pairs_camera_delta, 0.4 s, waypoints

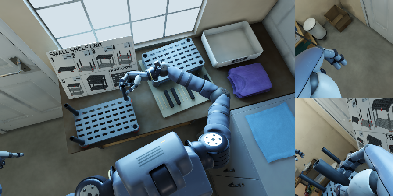R -111 -40 974, -53 83 -18, -85 -50 18, 17, tips 15 30 124, 24 62 125, 6 62 124, -10 42 56, -22 42 51. L -557 237 809, 20 19 96, 97 -14 -18, 73, tips 15 -3 124, 24 -90 126, 6 -91 125, -10 -40 67, -21 -39 59. Base. Camera 1976, 0 -34 -94

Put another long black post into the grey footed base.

R: position x=+1 y=+3 z=+8 rotation rx=+0.0 ry=+0.2 rz=+0.5 grip=-15 thumb thumb_x=+1 thumb_y=+14 thumb_z=-4 index index_x=-1 index_y=-7 index_z=-2 middle middle_x=+0 middle_y=-5 middle_z=-2 ring ring_x=+0 ring_y=+0 ring_z=+0 little little_x=+0 little_y=+0 little_z=+0 | L: position x=+1 y=+0 z=+0 grip=-1 thumb thumb_x=+0 thumb_y=+0 thumb_z=+0 index index_x=+0 index_y=+0 index_z=+0 middle middle_x=+0 middle_y=+0 middle_z=+0 ring ring_x=+0 ring_y=+0 ring_z=+0 little little_x=+0 little_y=+0 little_z=+0 | base forward=+0 left=+0 turn_left=+0.0
